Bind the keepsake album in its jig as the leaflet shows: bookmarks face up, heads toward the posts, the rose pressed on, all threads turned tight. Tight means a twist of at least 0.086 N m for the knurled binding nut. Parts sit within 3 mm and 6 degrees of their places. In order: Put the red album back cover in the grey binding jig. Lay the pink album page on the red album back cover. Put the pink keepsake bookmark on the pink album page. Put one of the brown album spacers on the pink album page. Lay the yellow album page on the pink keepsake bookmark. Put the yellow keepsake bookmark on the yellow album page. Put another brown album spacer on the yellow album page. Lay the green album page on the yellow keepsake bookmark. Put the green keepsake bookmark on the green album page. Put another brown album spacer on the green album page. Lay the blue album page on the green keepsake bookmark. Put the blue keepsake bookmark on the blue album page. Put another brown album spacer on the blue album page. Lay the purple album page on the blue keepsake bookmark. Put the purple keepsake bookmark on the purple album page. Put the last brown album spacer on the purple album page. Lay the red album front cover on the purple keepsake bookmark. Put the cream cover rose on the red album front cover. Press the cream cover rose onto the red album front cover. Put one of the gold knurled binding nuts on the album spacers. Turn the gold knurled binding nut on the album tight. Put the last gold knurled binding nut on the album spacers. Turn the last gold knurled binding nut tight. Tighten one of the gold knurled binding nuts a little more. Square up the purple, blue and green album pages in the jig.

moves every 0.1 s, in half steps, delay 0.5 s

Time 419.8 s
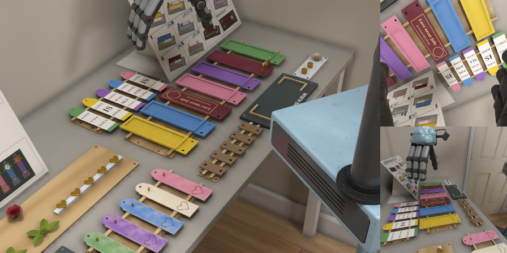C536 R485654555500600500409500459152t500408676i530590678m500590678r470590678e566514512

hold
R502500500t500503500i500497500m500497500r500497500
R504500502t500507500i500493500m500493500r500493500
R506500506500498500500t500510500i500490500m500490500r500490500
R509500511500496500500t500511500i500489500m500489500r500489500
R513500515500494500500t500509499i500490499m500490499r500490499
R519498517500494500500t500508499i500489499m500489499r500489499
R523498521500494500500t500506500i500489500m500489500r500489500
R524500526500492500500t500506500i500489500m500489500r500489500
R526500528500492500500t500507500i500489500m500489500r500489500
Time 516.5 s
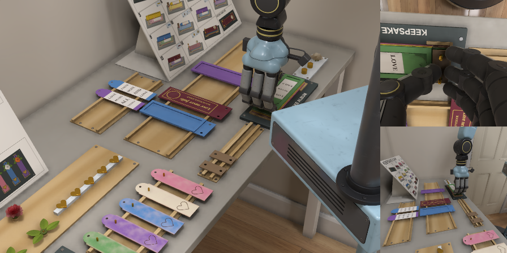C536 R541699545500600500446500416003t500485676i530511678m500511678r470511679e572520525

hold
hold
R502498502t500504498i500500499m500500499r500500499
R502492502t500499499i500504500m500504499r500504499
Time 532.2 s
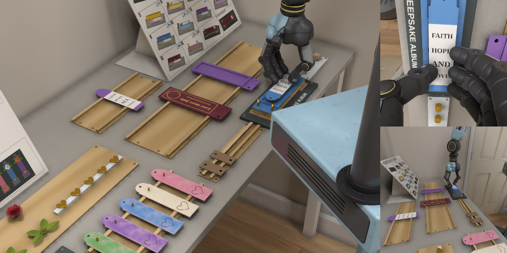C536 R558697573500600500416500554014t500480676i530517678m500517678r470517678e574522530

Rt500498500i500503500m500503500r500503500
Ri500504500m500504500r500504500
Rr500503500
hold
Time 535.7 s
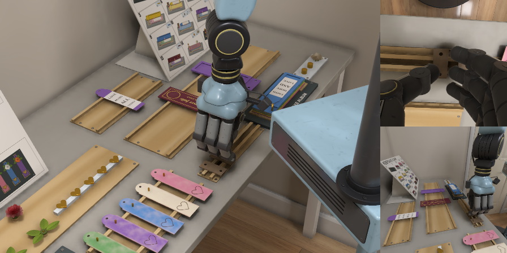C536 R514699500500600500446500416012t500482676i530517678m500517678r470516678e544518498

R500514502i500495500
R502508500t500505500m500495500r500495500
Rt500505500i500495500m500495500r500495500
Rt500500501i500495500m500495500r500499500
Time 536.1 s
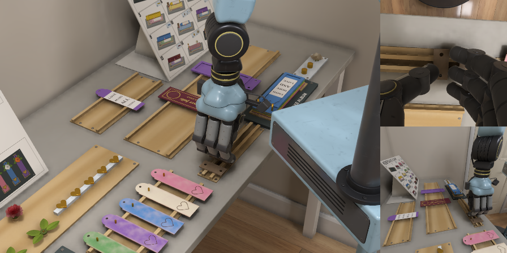C536 R514701501500600499446499416012t500481676i530517678m500516678r470516678e541519498

Rt500501499i500499499m500499499
R502498500t500504498i500498499m500498499r500498499
R502494500t500508496i500497498m500497498r500496498
R500488500t500509496
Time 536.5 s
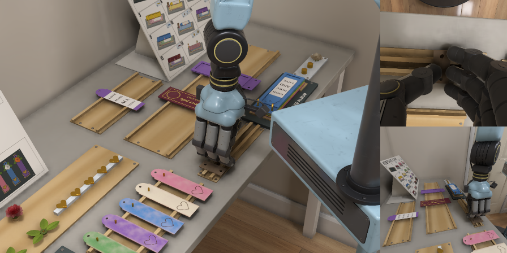C536 R513704501500600499446499416004t500486676i530513678m500513678r470512678e537521499

R500486500
hold
Rr500495498
hold
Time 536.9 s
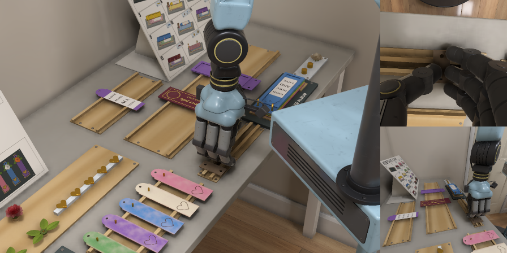C536 R513704501500600500446500416003t500485676i530512678m500512678r470512679e537521499

hold
R500490500
R504480504
R515468521
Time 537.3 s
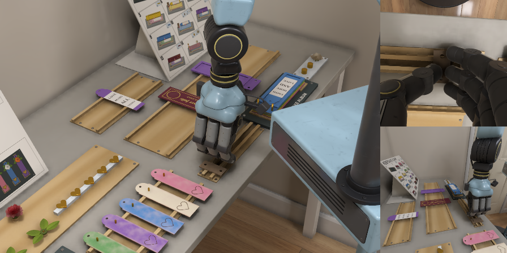C536 R514701501500600500446500416003t500486676i530512678m500512678r470512679e540520499

R527462542e561474512
R542464567e565476514
R553474581e561482518
R562486596500500498500e549492525
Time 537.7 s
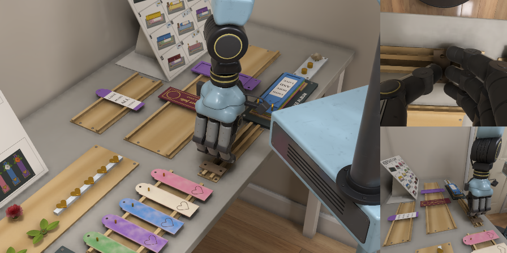C536 R513700501500600500446500416003t500486676i530512678m500512678r470512679e543518499

R566494604e536498526
R564498600e526502530
R560500594e528504536
R553504581
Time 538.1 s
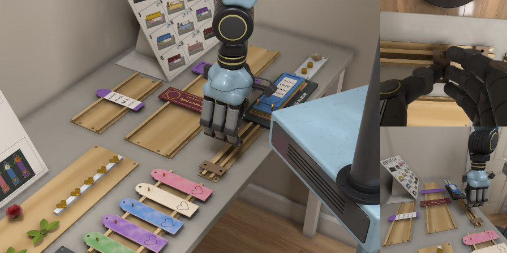C536 R519694509500600500446500416003t500486676i530512678m500512678r470512679e553514501

R542506567
R527506542
R513504521
R504502506
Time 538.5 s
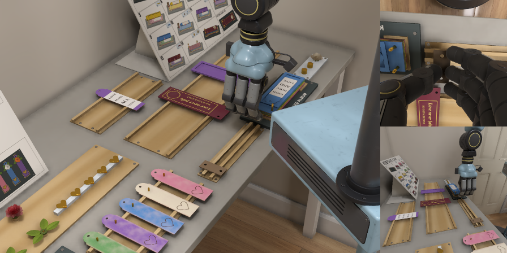C536 R532692530500600499446499416003t500486676i530512678m500512678r470512679e562513507

hold
R500500500502500500500
R500500500
hold
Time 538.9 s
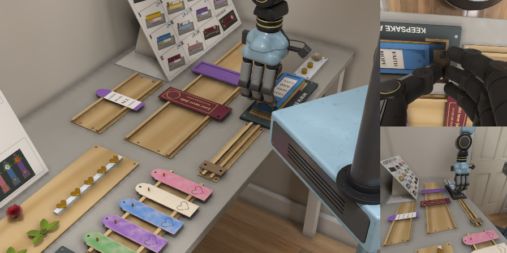C536 R541693544500600499446500416003t500486676i530512678m500512678r470512679e568515515

hold
R500502500
R500504498
R500506498
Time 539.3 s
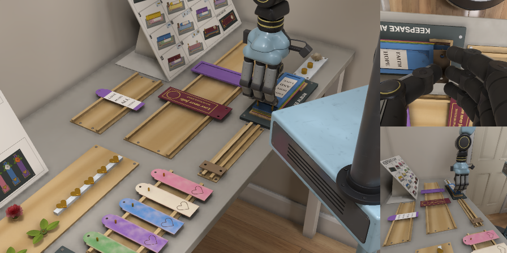C536 R542693545500600500446500416003t500486676i530512678m500512678r470512679e568515515

R500508500
R500510500
R500510500
R500508500
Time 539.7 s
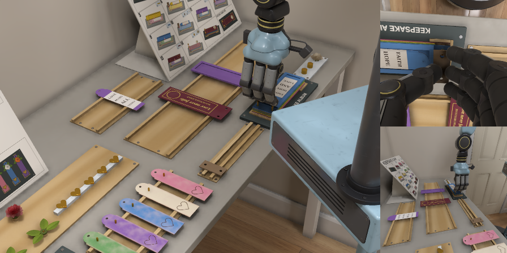C536 R542693545500600500446501416003t500486676i530512678m500512678r470512679e567515516

R500508500
R500510500
R500510500
R500510500
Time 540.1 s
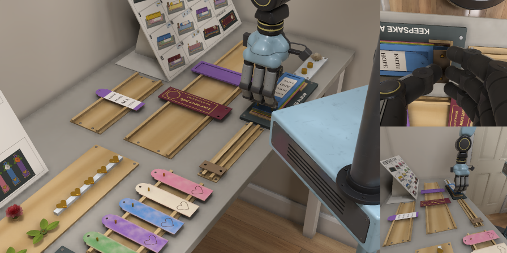C536 R542695545500600500446501416003t500486676i530512678m500512678r470512679e566517517

R500508500
hold
R500502500
hold
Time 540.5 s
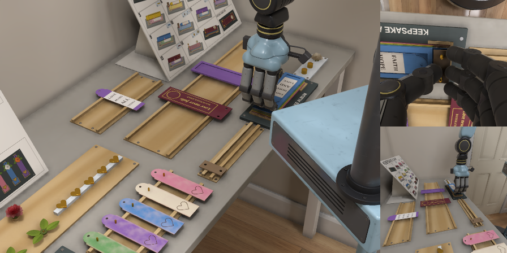C536 R542697545500600500446501416003t500486676i530512678m500512678r470512679e565518518

hold
R502500500
R502498502t500506498i500498499m500498499r500497499
R502494502t500500499i500501499m500501499r500501499
R500490502t500499500i500501500m500501500
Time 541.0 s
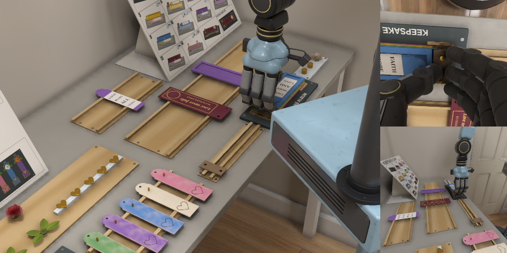C536 R542699545500600500446501416003t500486676i530512678m500512678r470512679e564519520

R494488504t500495500i500505500m500505500r500505500
R483488511t500491500i500508500m500508500r500508500
R466492524t500489500i500511500m500511500r500511500
R451498543t500488500i500511500m500511500r500511500
R447500571t500488500i500512500m500512500r500512500
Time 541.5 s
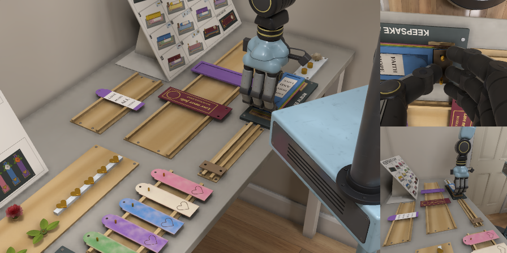C536 R542698545500600500446501416003t500486676i530513678m500513678r470512678e565518519

R450502597t500490500i500509500m500509500r500510500
R459502616i500506500m500506500e497534554
R466502622r500503500e498538556
R475506613500502502500e501538554
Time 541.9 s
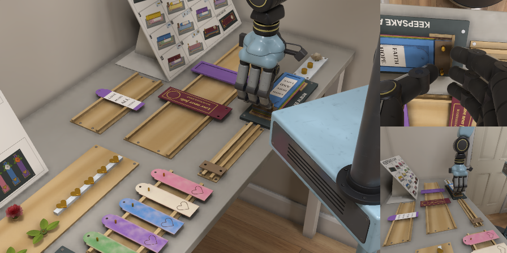C536 R538696548500600501446501416017t500479676i530519678m500519678r470519678e564518519

R484508593
R490508560
R496506530
hold
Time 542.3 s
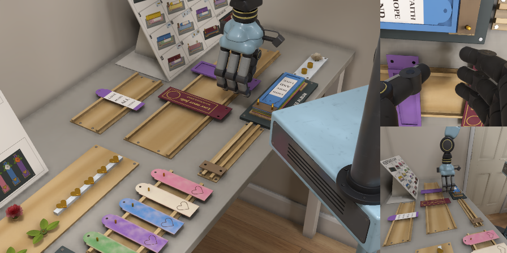C536 R527696570501600500446500416041t500467676i530531678m500531678r470532678e562526530

R500502502
hold
hold
R500504500
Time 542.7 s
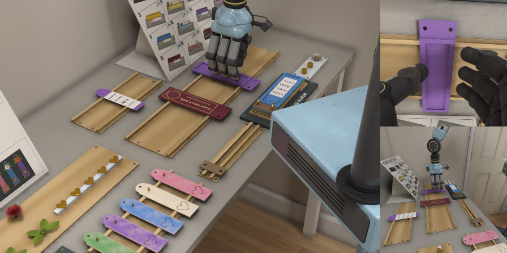C536 R524698587500600499446499416042t500466676i530532678m500532678r470532678e563531538

R502510500
R502518500500498500500
R502522500t500502500i500498500m500498500r500499500
R500520500t500505500i500495500m500495500r500495500
R500516500t500509500i500492500m500492500r500492500
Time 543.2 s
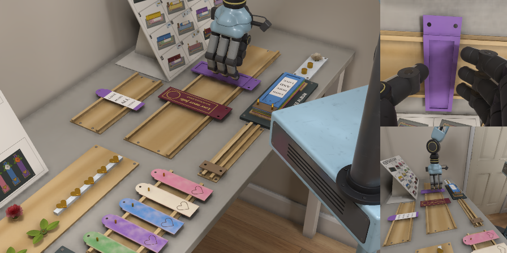C536 R524698587500600500446500416042t500466676i530532678m500532678r470532678e562532538

R500508500t500505500i500495500m500495500r500490500
Rt500505500i500495500m500495500r500495500
Rt500502500i500499500m500499500r500499500
Rt500506498i500498499m500498499r500498499
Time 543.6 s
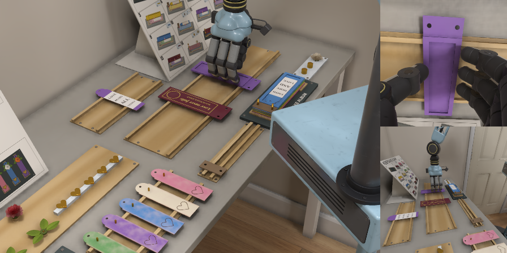C536 R524702588500600500446500416041t500467676i530531678m500531678r470532678e561534541

R500498500t500509497i500496499m500496499r500496499
R500494500t500511496i500495498m500495498r500495498
R500488500
R500486500
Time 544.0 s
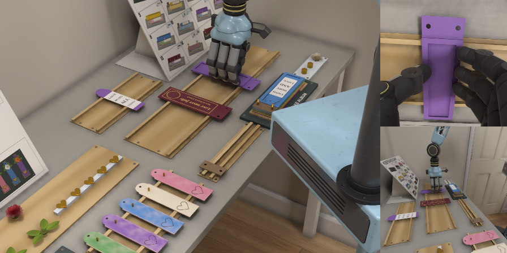C536 R524703588500600500446500416033t500470677i530526679m500526678r470526679e561535541

hold
hold
hold
R502490498
R502478496500504500500
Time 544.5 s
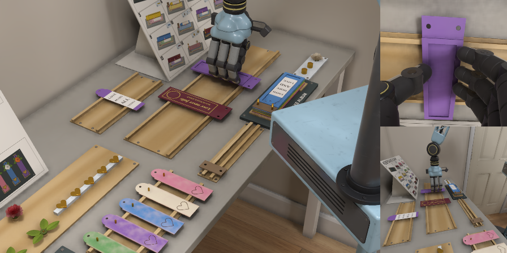C536 R524701588500600500446500416033t500471676i530527678m500527678r470527678e561534540

R509466491500516500500
R517462481500532498500
R530462468500550498500
R539468458500566500500
R545482451500580500500
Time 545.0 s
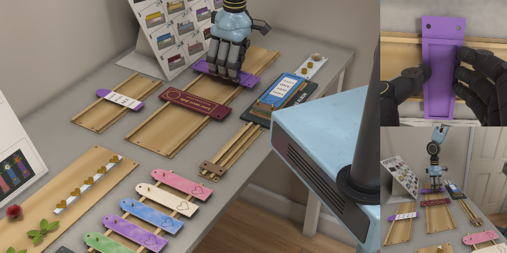C536 R524700587500600500446500416033t500471676i530527678m500527678r470527678e563532539

R550494445500588500500
R552498443500590498500e483478451
R554498443500592498500e483480453
R550500445500586498500e488482461
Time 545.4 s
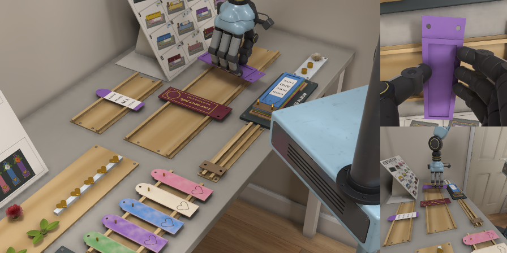C536 R528692582500600500425500434033t500471676i530527678m500527678r470527678e564525529

R545502451500578500500e494486470
R539504458498566500500
R530508468498552498500
R519508481500532498500
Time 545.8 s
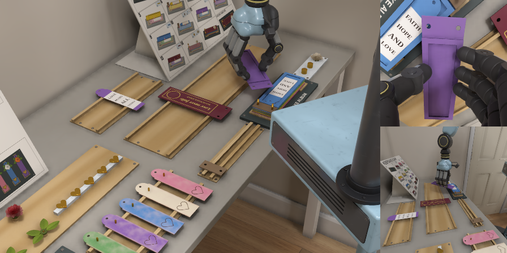C536 R538691572500600500401500484033t500471676i530527678m500527678r470527678e562520522

R509508491500514500500
hold
hold
hold
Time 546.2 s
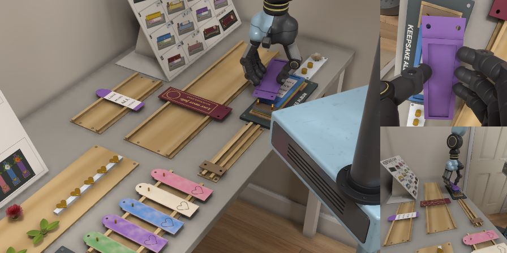C536 R547691562500600500409500541033t500471676i530527678m500527678r470527678e561517515

hold
hold
R502500500
R502502500
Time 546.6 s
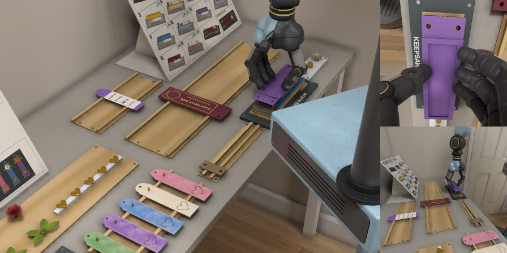C536 R550693559500600500416500554033t500471676i530527678m500527678r470527678e560517515

R502506500
R500510502
R500512500
R500516500
R500518500
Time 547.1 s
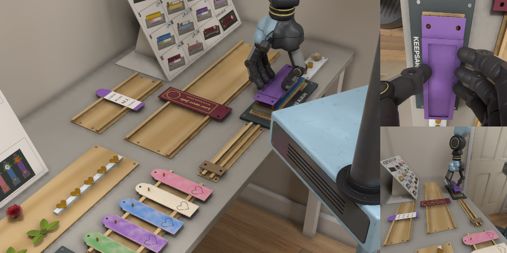C536 R550693559500600500416500554033t500471676i530527678m500527678r470527678e560517515

R500514500
R502510500
Rt500507498i500496499m500497499r500497499
Rt500501499i500501499m500501499r500501499
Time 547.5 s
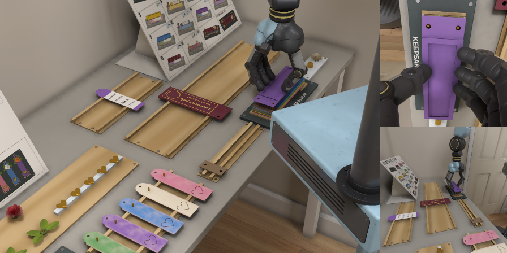C536 R550695559500600500416500554033t500471676i530527678m500527678r470527678e560519517

R502498500t500497500i500503500m500503500r500504500
Rt500496500i500504500m500504500
hold
hold
